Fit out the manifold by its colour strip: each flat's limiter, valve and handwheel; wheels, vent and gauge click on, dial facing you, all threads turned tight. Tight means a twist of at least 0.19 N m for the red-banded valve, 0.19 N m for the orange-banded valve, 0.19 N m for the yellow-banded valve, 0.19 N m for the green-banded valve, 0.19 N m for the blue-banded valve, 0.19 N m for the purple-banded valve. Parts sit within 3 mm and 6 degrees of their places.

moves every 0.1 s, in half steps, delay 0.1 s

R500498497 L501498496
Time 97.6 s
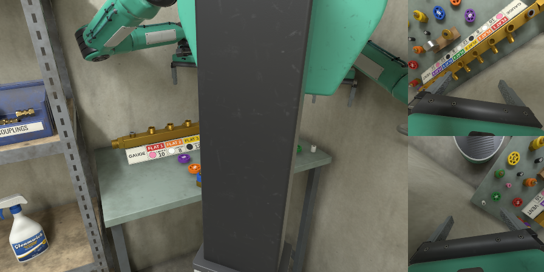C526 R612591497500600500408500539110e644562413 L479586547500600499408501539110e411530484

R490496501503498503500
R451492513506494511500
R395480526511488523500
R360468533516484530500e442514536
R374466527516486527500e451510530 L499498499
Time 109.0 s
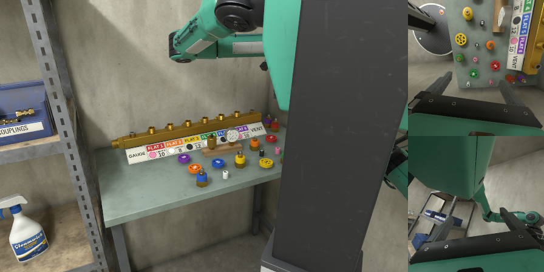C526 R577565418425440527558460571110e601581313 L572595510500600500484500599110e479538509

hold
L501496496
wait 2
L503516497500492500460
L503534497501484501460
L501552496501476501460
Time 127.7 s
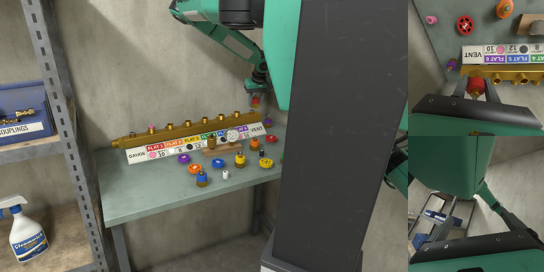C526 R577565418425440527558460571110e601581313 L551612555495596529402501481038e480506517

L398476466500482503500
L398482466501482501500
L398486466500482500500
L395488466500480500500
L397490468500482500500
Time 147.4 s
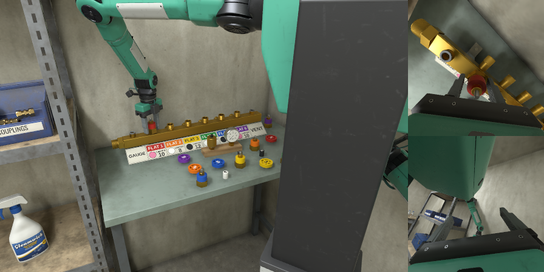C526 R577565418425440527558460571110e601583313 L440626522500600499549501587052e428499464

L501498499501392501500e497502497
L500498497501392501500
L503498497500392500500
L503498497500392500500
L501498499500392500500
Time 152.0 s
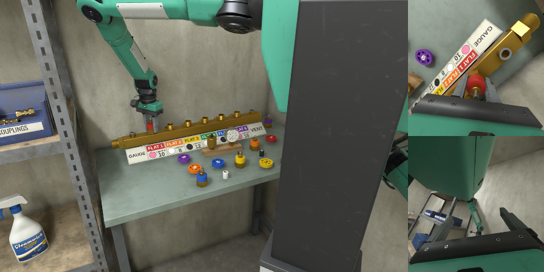C526 R577565418425440527558460571110e601582313 L440627523501600500423501564038e428499465

L500498494499608501500
L500498494500608503500e497504497
L501498496500608503500
L500498497500608503500
L500498497501608501500
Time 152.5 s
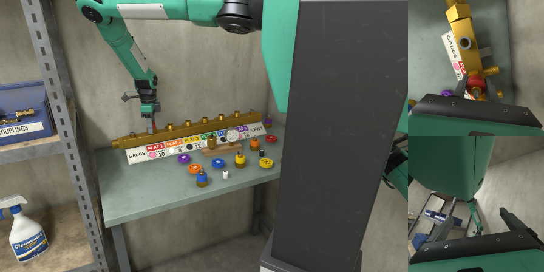C526 R577565418425440527558460571110e601583313 L440627522501600499503501600038e428499464

L500498497501608501500
L500498497501606501500
L500498497500608500500e497504497
L500498497500594500500
L500498497500554500500
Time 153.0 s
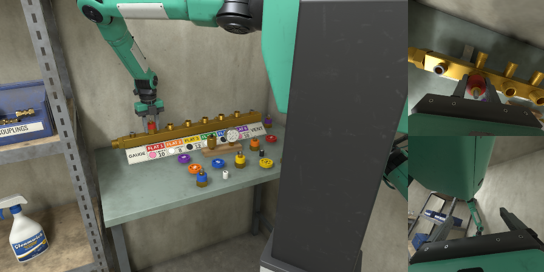C526 R577565418425440527558460571110e601583313 L440627522500600499591500542038e428500465

hold
hold
L501498499500500500500
hold
L501498499500500500514
hold
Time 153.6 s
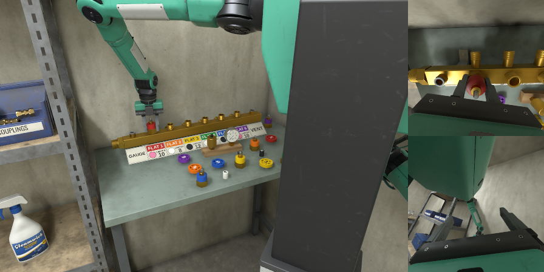C526 R577565418425440527558460571110e601583313 L440627522500600499598500519038e428500465

hold
hold
L503496497501486501500
L503496497501446501500
L500498497500410500500
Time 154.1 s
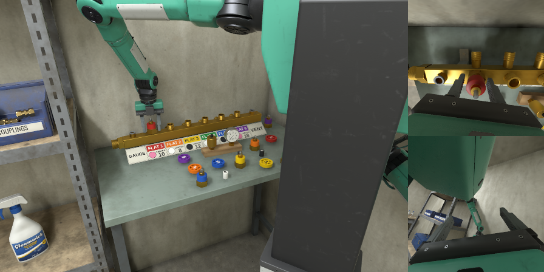C526 R577565418425440527558460571110e601583313 L440627522500600499596501528052e428500464

L501498499500396500500
L501498499500392500500
L501498499500392500500e497502497
L501498499501394501500
L501496499501392501500
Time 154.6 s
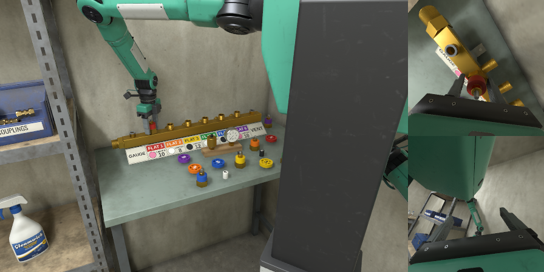C526 R577565418425440527558460571110e601583313 L440627522500600499531501595052e428500465

L501496496500392500500
L501498499500392500500
L501498499500392500500
L501498499500394500500
L501496499500392500500e497502497
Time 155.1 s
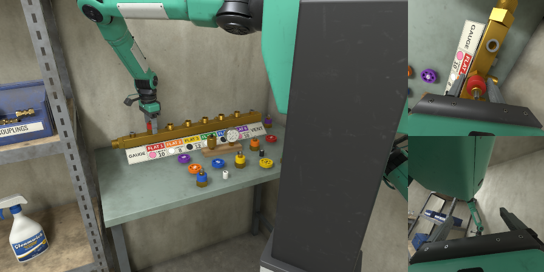C526 R577565418425440527558460571110e601583313 L440627522500600499436501577052e428499465

L501498499500392500500
L501498499501392501500
L503498497501392501500
L503498497500392500500
L501496499500392500500
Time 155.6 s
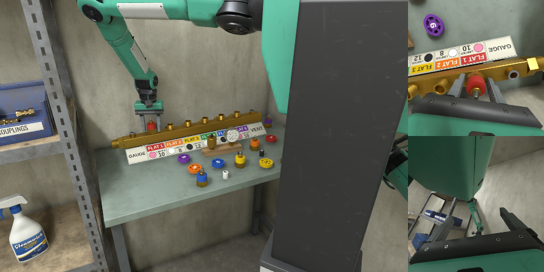C526 R577565418425440527558460571110e601583313 L440627522500600499401500487052e428499465

L501498499500392500500e497502497
L500498497500394500500
L501496499500392500500
L500498497501392501500
L501498499501392501500
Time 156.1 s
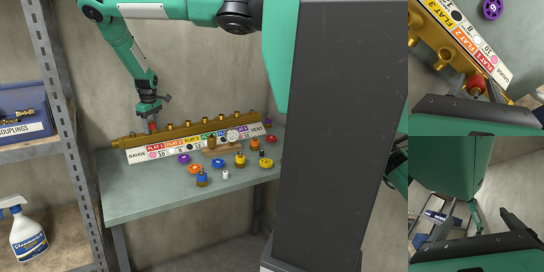C526 R577565418425440527558460571110e601583313 L440627522500600499459499409052e428499465

L503498497500394500500
L503498497500392500500
L501496499501392501500e497502497
L501498499501406501500
L501498499501446499500
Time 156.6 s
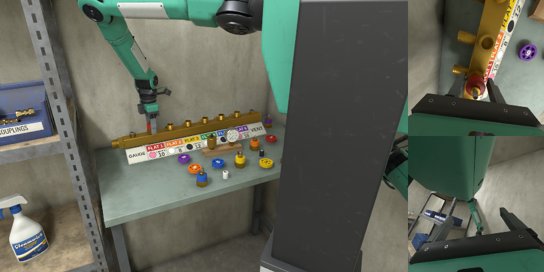C526 R577565418425440527558460571110e601583313 L440627522500600499554499416052e428499465

L501498499500482500500
hold
hold
L500498497500502500476
hold
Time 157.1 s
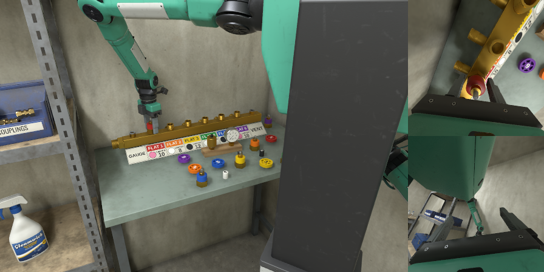C526 R577565418425440527558460571110e601583313 L440627522500600499566499425052e428499466

hold
L503496497
L503496497500514500500
L503496497500554500500
L503496497500590500500
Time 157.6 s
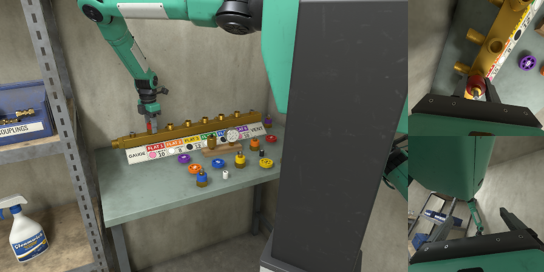C526 R577565418425440527558460571110e601583313 L440627522500600499562499422038e428499465

L503496497500606500500
L503496497500610500500
L503498497500610500500e497504497
L503498497499610499500
L501498496499608499500
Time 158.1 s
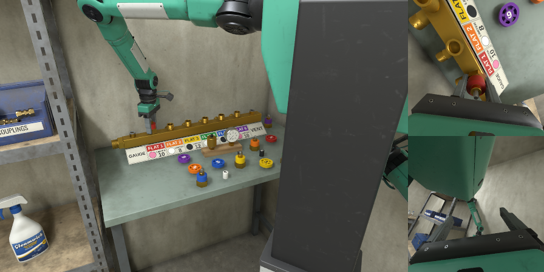C526 R577565418425440527558460571110e601583313 L440627522500600499464499407038e428499465

L501498496499610499500
L501498496499610499500
L501498496499608499500
L501498496497610500500
Re499498501 L501498496497610500500e499506499
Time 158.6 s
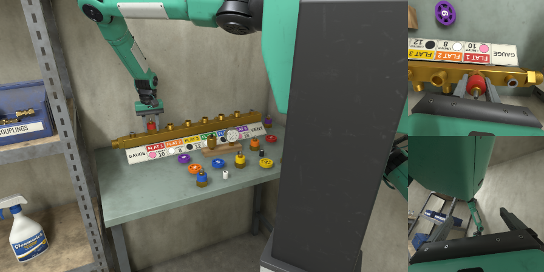C526 R577565418425440527558460571110e601583313 L440627523500600500402500482038e428499465

L501498496499610501500
L501498496499610501500
L501498496499610501500
L501498496499610501500
L501498496499610501500
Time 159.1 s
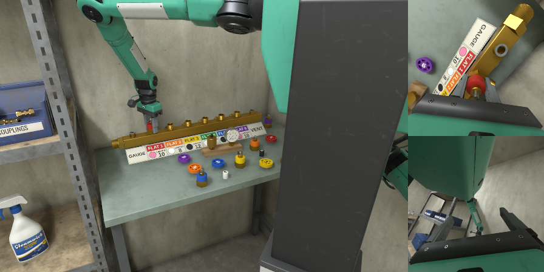C526 R577565418425440527558460571110e601583313 L440627523500600500426500567038e428499465

L501498496499610501500
Re499498501 L501498496499610501500e499506499
L501498496499604501500
L501498496499590501500
L501498496500572503500
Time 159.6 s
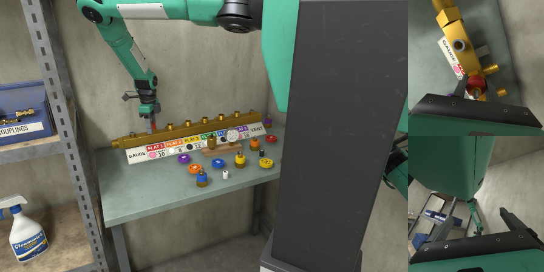C526 R577565418425440527558460571110e601582313 L440627522501600499526500597038e428500465

L501498496500550503500
L501498496500534503500
L501496496500518503500
hold
hold
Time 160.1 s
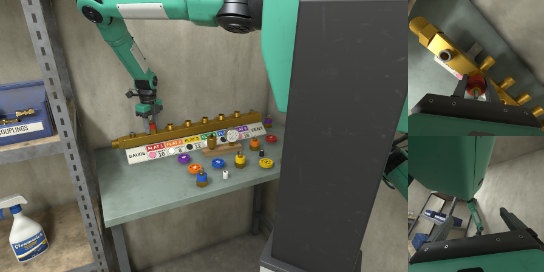C526 R577565418425440527558460571110e601582313 L440627522501600499556500583038e428500465

L501496496500502503532
hold
hold
L500498500
L500494500500500500500
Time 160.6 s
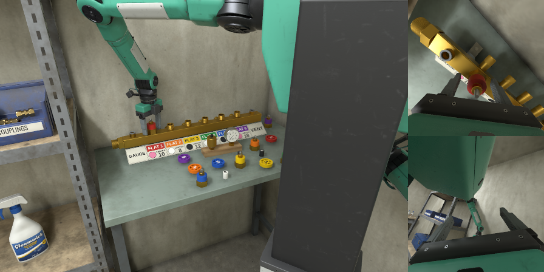C526 R577565418425440527558460571110e601582313 L440627522500600499557501582070e428499465

L500476500
L501452499
L506426497e481482448
L518416499500498500500e481488445
L552426504500494500500e490494468
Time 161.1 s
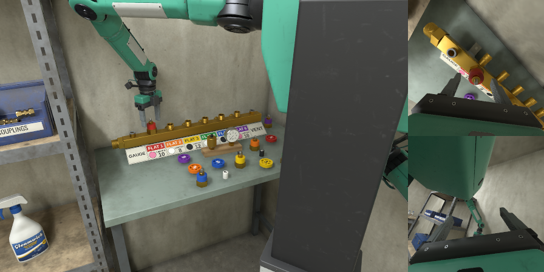C526 R577565418425440527558460571110e601582313 L440615522500600499557501582070e425497458

L585446508500492500500e500494497
L603468512500492500500e506504520
L609484512500494500500
L613494514500494500500
L610502511500492500500
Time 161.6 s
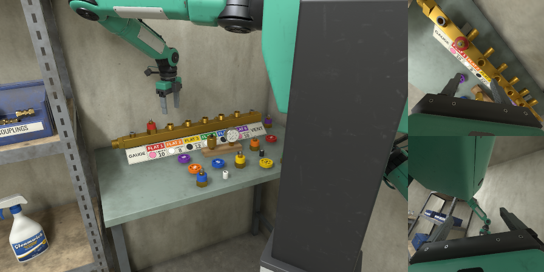C526 R577565418425440527558460571110e601583313 L462605525500600500552501585070e425497458

L612504512499492499500
L610508511499492499500
L610512511501494499500
L610514511501494499500
L610516511500492500500
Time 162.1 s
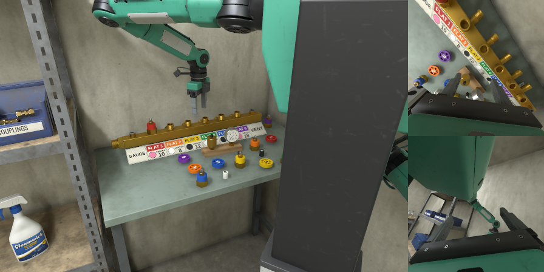C526 R577565418425440527558460571110e601583313 L491607528500600499546501589070e433503475

L608518511500492500500e557530576
L606520510500494500500e560524573
L606522510501494499500
L606526510501492499500
L606528510500492500500
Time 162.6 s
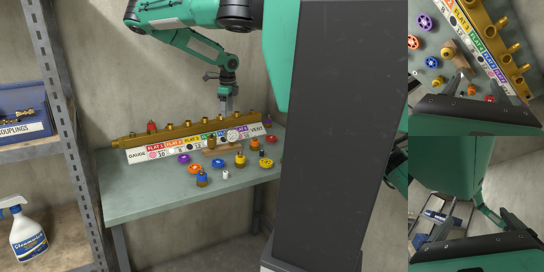C526 R577565418425440527558460571110e601582313 L523614532500600499539501592070e449511495

L605530511500494500500
L603534510500494500500
L602538508500492500500e589536549
L600540510501492499500e592534544
L598546510501494499500
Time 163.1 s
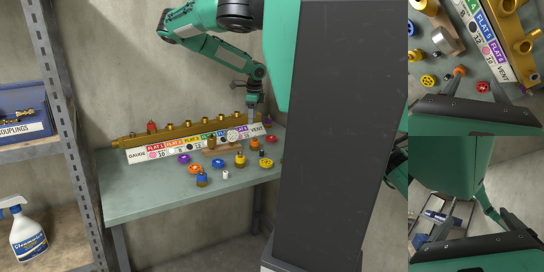C526 R577565418425440527558460571110e601582313 L551624535500600499533501595070e471521511

L588552508501494499500
L574556505500494500500
L552552504501494501500
L530544501
L514530500501498499500
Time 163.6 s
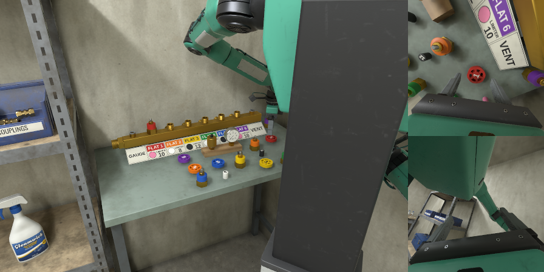C526 R577565418425440527558460571110e600582313 L570638537499600499527501596070e494533517

L504514499
hold
L500498497
hold
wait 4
L499516496
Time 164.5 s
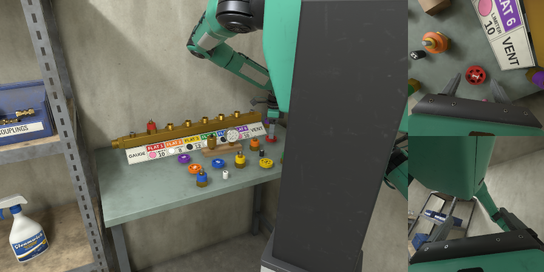C526 R577565418425440527558460571110e600582313 L571642537500600499527501596070e496536516

L497534494
L500534494
L500522497
hold
L500502497
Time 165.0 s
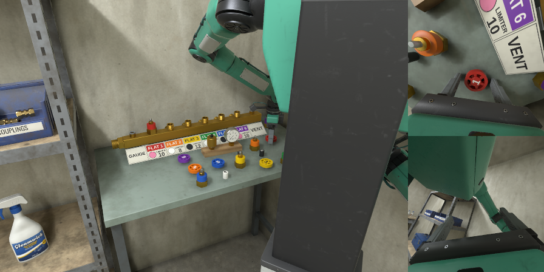C526 R577565418425440527558460571110e600582313 L571648537500600499527501596070e498539515

Le507494504
hold
L501496499
L500496497500500500460
L500496497500500500460
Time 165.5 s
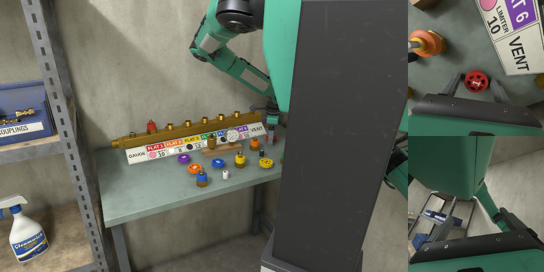C526 R577565418425440527558460571110e600582313 L571649537500600499527501596070e499539516

L501498499500500500460
L501498499501500501460
L500494497501500501490
L500478497500498500490
L497456497500496500490
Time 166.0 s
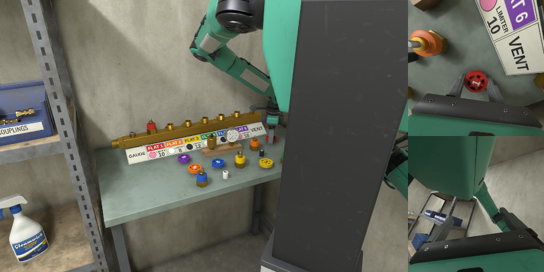C526 R577565418425440527558460571110e600582313 L571649537499600499527501596049e499538516

L483434494500494500500
L462422493500488500500
L439420490500486500500
L419428488500484500500
L408438488500484500500
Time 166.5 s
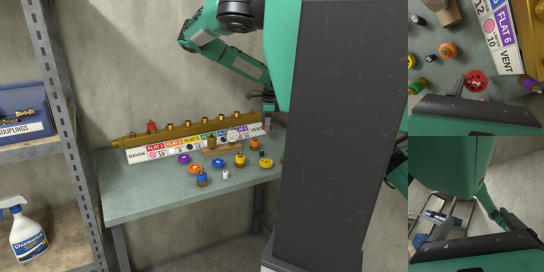C526 R577565418425440527558460571110e601582313 L563632536500600500519500598049e486529515

L402446485500484500500e411456465
L402454485500484500500e414454459
L398458486499484501500
L397462485499484501500
L394464485500484500500
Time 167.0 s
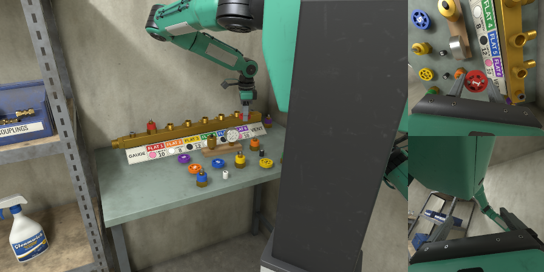C526 R577565418425440527558460571110e601582313 L537618533500600500504500600049e461517505

L394468485500484500500
L392472483500484500500
L392474483500484500500
L394476485499484501500
L391478485499484501500
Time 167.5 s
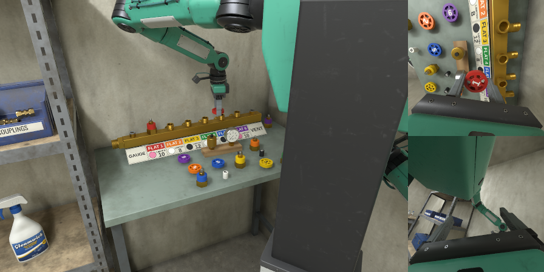C526 R577565418425440527558460571110e601582313 L508610530500600500489500599049e440508486

L391480485500484500500
L391482485501484501500
L391484485501484501500e464474431
L391486485500484500500e471480435
L391488485500484500500
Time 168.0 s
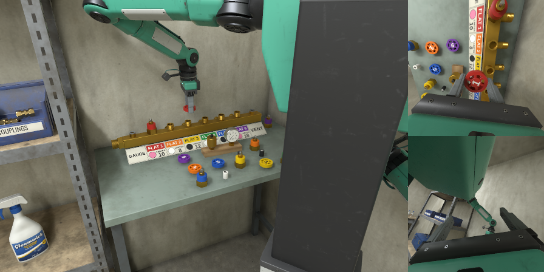C526 R577565418425440527558460571110e601582313 L478606526500600500474500596049e428499467

L390494483499484501500
L391498485500484503500
L402500488501486501500
L419506490500488500500
L443514492500490500500
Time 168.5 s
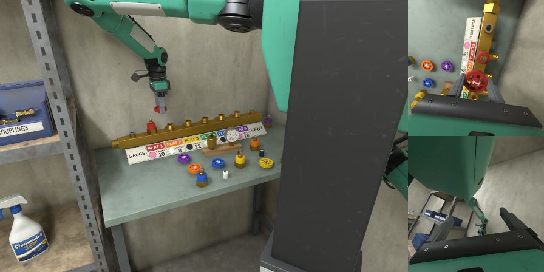C526 R577565418425440527558460571110e601582313 L449605523500600499460500592049e424494453

L465516493e499504496
L483510497501498501500e499508496
Le500504500
hold
hold
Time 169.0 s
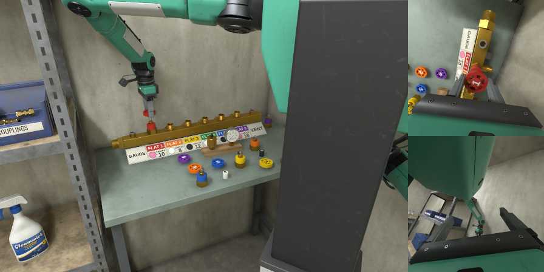C526 R577565418425440527558460571110e601583313 L439608522500600500456500590049e423494452

hold
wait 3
L504498499
hold
L501498499
hold
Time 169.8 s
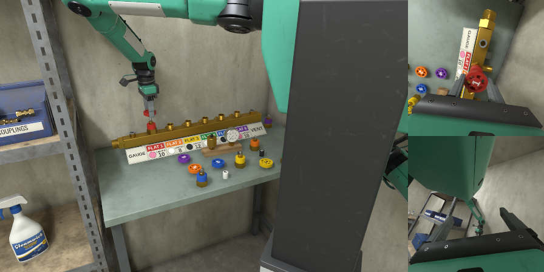C526 R577565418425440527558460571110e601583313 L440608522500600500456500590049e423494452

L501504499
L503512500
L503518500
L503520500
L503522500
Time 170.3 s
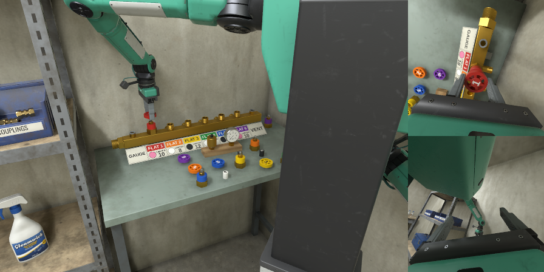C526 R577565418425440527558460571110e601583313 L440611522500600500456500590049e424495454

L501520499
L501520499
L501526499
L501534499
L501538499
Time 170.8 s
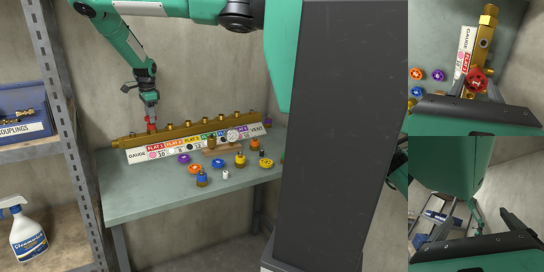C526 R578565417425439527558460571110e601582313 L440614522500600500455500590049e425496457

L501538499
hold
L501538499497500500500
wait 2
L501516499
L501496499
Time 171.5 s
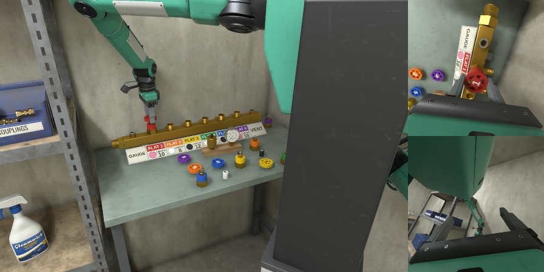C526 R578565417425439527558460571110e601583313 L440615523500600500455499589049e425496458

L503492497
L503490497
hold
hold
L503496497500500500500
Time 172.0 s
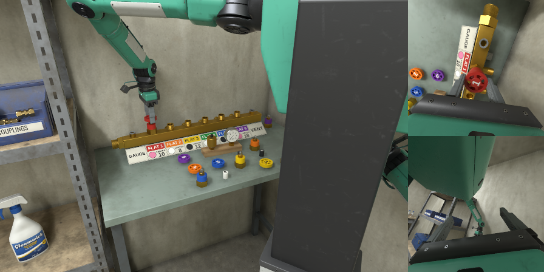C526 R577564418425440527558460571110e601583313 L440615523500600500455500589049e425495456

hold
hold
hold
L501498499
hold
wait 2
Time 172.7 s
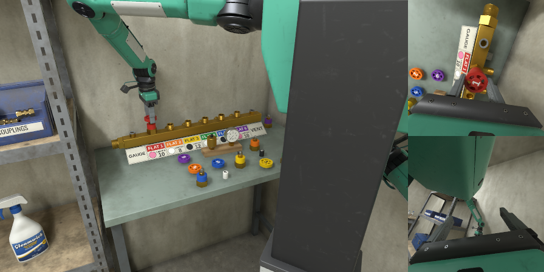C526 R577565418425440527558460571110e601582313 L440615523500600500455500589049e425495456

L501498499500500500515
hold
hold
hold
hold
L503484497
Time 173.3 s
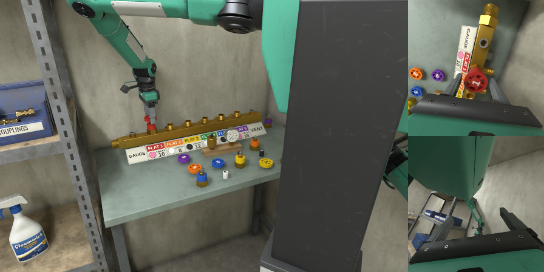C526 R577565418425440527558460571110e601583313 L440615523500600500455500589064e425495456

L503462497
L516448487500498500500
L537448472497494500500
L559468455499490501500
L576496443500488500500e497492483
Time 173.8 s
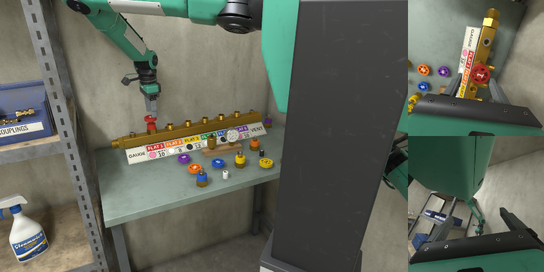C526 R577565418425440527558460571110e601583313 L443605520500600499454500589064e423492450

L585516437501488499500e499498493
L586524439500488500500e500502506
L586530439499488499500e504506521
L586536436499486499500e506514528
L585538437500486500500
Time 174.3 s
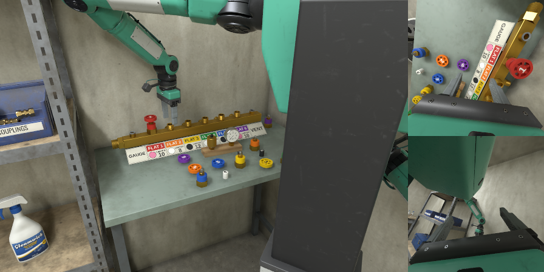C526 R577565418425440527558460571110e601582313 L465609504500600500444500583064e423491450

L586538439500488500500
L583540439499488499500
L582542440499486499500
L580544439500486500500
L579544440500488500500
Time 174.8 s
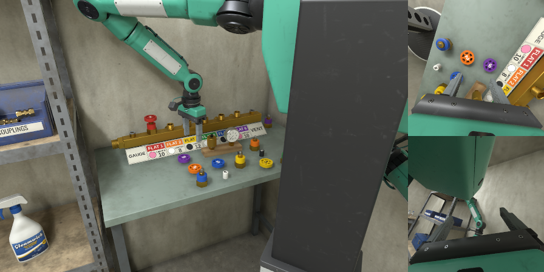C526 R577565418425440527558460571110e601583313 L487620487500600499434501575064e427498464

L579546440500488500500
L579548443500486500500
L572546447500488500500
L562542455500490500500
L547538464500490500500
